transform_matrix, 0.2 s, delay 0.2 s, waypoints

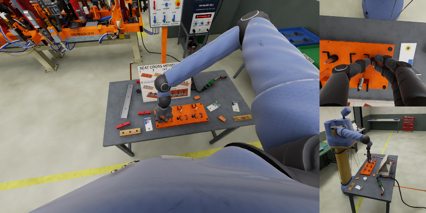R 491 -91 52, 1 0 -100, -1 100 0, 9, tips 0 -18 177, 15 14 177, -15 15 178. Base. Head -8 58. Camera 125 -15 837, 52 -7 -85, -14 -99 0
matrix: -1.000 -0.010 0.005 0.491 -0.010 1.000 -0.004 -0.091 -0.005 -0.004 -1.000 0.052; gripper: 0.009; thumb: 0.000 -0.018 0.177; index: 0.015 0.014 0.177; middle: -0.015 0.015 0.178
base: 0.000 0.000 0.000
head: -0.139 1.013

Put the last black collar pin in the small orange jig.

matrix: -1.000 -0.009 -0.002 0.491 -0.009 1.000 -0.004 -0.091 0.002 -0.004 -1.000 0.050; gripper: 0.000; thumb: 0.000 -0.010 0.174; index: 0.015 0.009 0.176; middle: -0.015 0.008 0.176
head: -0.124 1.008
